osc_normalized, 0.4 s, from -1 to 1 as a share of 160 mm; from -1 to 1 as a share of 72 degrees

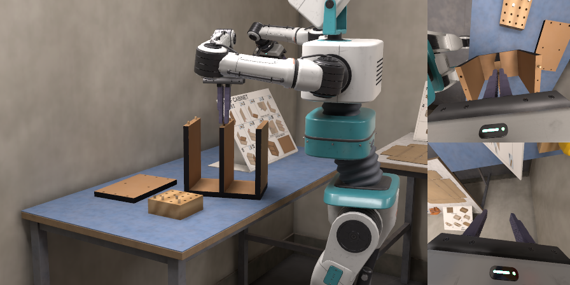R 398 -760 327, -36 -61 -71, 86 -51 1, 66. L 409 33 253, 0 0 -100, 99 13 0, 6. Base. Camera -254 1935 605, 34 -92 -21, -94 -34 0

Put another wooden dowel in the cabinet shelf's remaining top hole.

[0.000, 0.000, 0.000, 0.000, 0.000, 0.000, -0.03, 0.001, 0.000, -0.086, 0.000, 0.000, 0.000, 1.00, 0.000, 0.000, 0.000]
